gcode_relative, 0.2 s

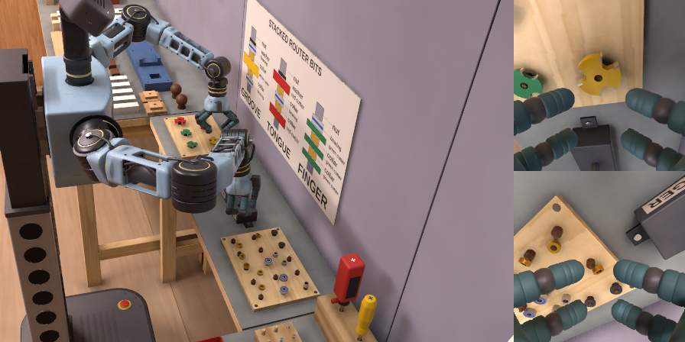R 437 -228 81, 16 -10 -98, 58 81 1, 19, tips 19 -18 109, 19 17 109, -19 17 109, -19 -17 109. L 480 220 62, -2 -18 -98, 99 -13 0, 34, tips 19 26 110, 19 -25 109, -19 -25 109, -19 25 109. Base. Camera 6 -1347 1044, 31 76 -57, 94 -32 9

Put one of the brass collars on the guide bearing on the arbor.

T1 G91 G1 X-3.4 Y-28.5 Z-20.1 A0.2 B0.5 C3.0 S19.2
T2 G91 G1 X0.0 Y-0.4 Z0.1 A0.0 B0.0 C0.0 S34.3
